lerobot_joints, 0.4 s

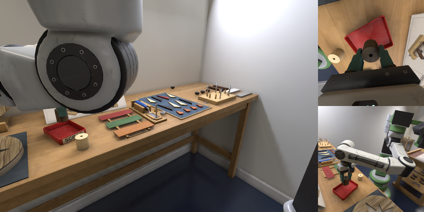R joints -13 82 83 95 -83 -97 46, 722 -284 105, 0 0 -100, 80 -60 0, 43. Torso joints 396. Base. Camera 176 213 367, 24 -91 -35, -97 -26 2
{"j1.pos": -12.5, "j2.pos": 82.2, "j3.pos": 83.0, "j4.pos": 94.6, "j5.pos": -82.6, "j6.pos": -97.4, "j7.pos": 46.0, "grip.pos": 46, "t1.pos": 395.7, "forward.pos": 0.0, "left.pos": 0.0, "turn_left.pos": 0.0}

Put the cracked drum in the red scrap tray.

{"j1.pos": -12.8, "j2.pos": 79.5, "j3.pos": 85.7, "j4.pos": 94.2, "j5.pos": -79.7, "j6.pos": -94.9, "j7.pos": 46.6, "grip.pos": 35, "t1.pos": 396.2, "forward.pos": 0.1, "left.pos": -0.1, "turn_left.pos": 0.0}
